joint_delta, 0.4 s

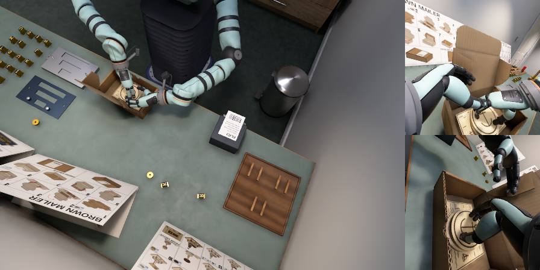R joints 86 24 -68 75 76 -66 49, 593 80 41, 1 0 -100, 75 66 0, 40, tips 12 13 104, 18 66 105, 3 65 105. L joints 57 46 -27 74 127 -60 33, 635 135 131, -22 -88 -42, -97 24 0, 48, tips 13 -9 105, 18 -69 105, 3 -69 106. Torso joints 176. Base. Camera 990 531 1022, -34 -9 -93, -44 89 8

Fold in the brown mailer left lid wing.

R491497496494489511498501t502500500i500501500m500500501 L507494499487501496496502t500500500i500501501m501497500 T499 B500500500
